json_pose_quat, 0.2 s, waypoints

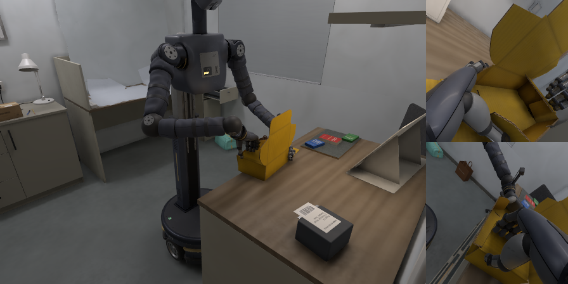R 443 -107 914, -3 17 -98, -17 97 18, 43, tips 15 18 125, 21 76 125, 4 75 125, -12 76 122, -27 78 109. L 473 82 864, -4 -98 -19, -100 5 -1, 96, tips 14 34 109, 21 -126 110, 5 -125 112, -12 -124 110, -28 -121 88. Base. Camera 1060 -906 1442, -65 63 -43, 70 71 -1
{"right": {"position": [0.443, -0.107, 0.914], "rotation": [0.006, 0.086, -0.992, -0.088], "gripper": 0.043, "thumb": [0.015, 0.018, 0.125], "index": [0.021, 0.076, 0.125], "middle": [0.004, 0.075, 0.125], "ring": [-0.012, 0.076, 0.122], "little": [-0.027, 0.078, 0.109]}, "left": {"position": [0.473, 0.082, 0.864], "rotation": [0.458, 0.528, -0.560, 0.444], "gripper": 0.096, "thumb": [0.014, 0.034, 0.109], "index": [0.021, -0.126, 0.110], "middle": [0.005, -0.125, 0.112], "ring": [-0.012, -0.124, 0.110], "little": [-0.028, -0.121, 0.088]}, "base": [0.000, 0.000, 0.000]}

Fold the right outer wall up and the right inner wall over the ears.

{"right": {"position": [0.443, -0.107, 0.912], "rotation": [0.007, 0.085, -0.992, -0.088], "gripper": 0.044, "middle": [0.005, 0.077, 0.126]}, "left": {"position": [0.477, 0.081, 0.862], "rotation": [0.459, 0.536, -0.548, 0.449], "thumb": [0.015, 0.033, 0.109], "index": [0.021, -0.126, 0.111], "middle": [0.004, -0.125, 0.113], "ring": [-0.012, -0.123, 0.111], "little": [-0.018, -0.123, 0.082]}}
